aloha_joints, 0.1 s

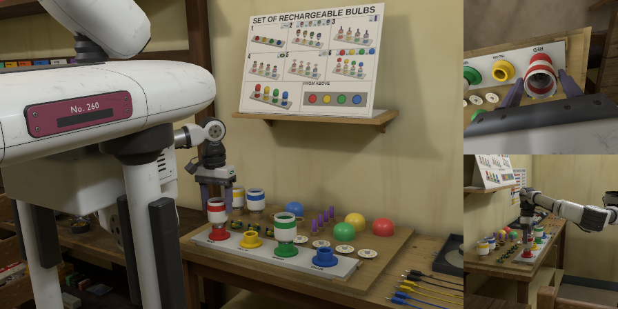R joints -77 95 80 112 81 97 141, 663 162 924, -1 0 -100, -5 100 0, 68. Torso joints 580. Base. Camera -325 -634 1378, 78 58 -23, 58 -81 -6
[-1.347, 1.659, 1.401, 1.950, 1.419, 1.697, 2.469, 0.62, 0.580, 0.000, 0.000, 0.000]

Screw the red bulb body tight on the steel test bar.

[-1.353, 1.682, 1.417, 1.951, 1.403, 1.670, 2.054, 0.62, 0.580, 0.000, 0.000, 0.000]
